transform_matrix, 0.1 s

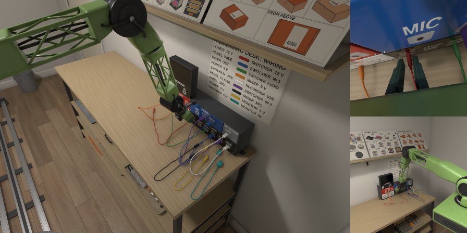R 1043 -210 853, 57 -8 -82, -14 -99 0, 20. Base. Camera 296 -790 1676, 56 52 -65, 69 -72 1
matrix: 0.812 -0.137 0.568 1.043 -0.110 -0.991 -0.081 -0.210 0.574 0.004 -0.819 0.853; gripper: 0.020
base: 0.000 0.000 0.000

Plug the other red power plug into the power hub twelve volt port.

matrix: 0.814 -0.111 0.570 1.026 -0.089 -0.994 -0.067 -0.202 0.574 0.004 -0.819 0.881
